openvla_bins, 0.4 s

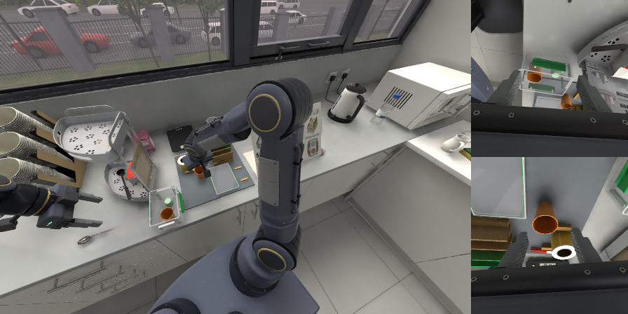R -168 45 714, -19 41 89, -83 42 -37, 62. L -450 176 512, 37 45 81, -48 -66 58, 80. Base. Head -35 49. Camera 696, 0 -66 -75

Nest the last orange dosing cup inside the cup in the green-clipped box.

132 123 133 127 127 127 143 128 128 128 128 128 128 185 128 128 128 128 128
